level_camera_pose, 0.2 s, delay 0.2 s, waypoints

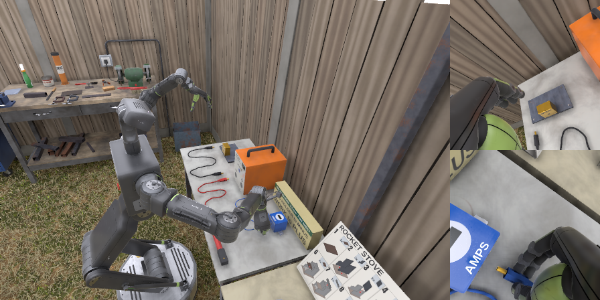R 216 1010 800, -3 92 38, 26 38 -89, 10, tips 15 34 124, 24 58 125, 6 59 125, -10 42 56, -22 42 51. L -124 599 1317, 0 100 0, -88 0 -47, 96, tips 15 12 123, 21 -106 124, 4 -106 125, -13 -107 122, -28 -104 102. Base. Camera 1047, 2 56 83, 100 -3 0
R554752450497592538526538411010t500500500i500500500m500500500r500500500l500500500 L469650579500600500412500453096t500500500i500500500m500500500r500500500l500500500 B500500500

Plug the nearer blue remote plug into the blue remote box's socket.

R557752451498592538525538411000t502518493i498490496m499492496r500499501 B499500500
